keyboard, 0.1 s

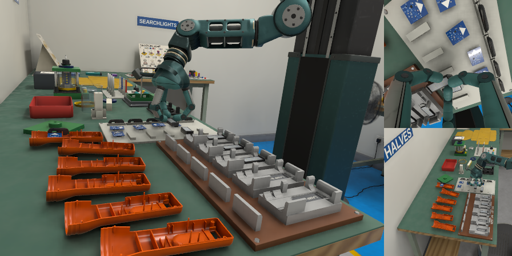R -50 187 726, 0 100 0, 55 0 84, 15, tips 0 -20 137, 8 5 131, -16 9 137. Base. Camera 225, 2 27 96, 100 -8 0

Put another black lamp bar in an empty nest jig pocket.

> d13 r4 s19 q6 x15 index 1 0 1
